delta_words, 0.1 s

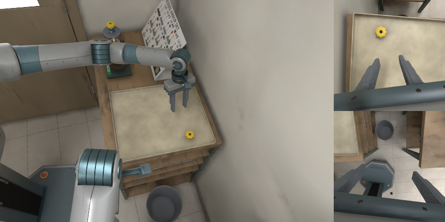R -91 678 121, 0 100 0, 7 0 -100, 128. L 128 880 556, 9 97 -21, -89 -1 -45, 52. Base. Camera 1020, 7 85 51, 100 -8 0

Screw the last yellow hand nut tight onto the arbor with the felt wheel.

R right 0 L right 46 down 33 near 58 tipnear 1 ccw 5 tipright 1 B500500500
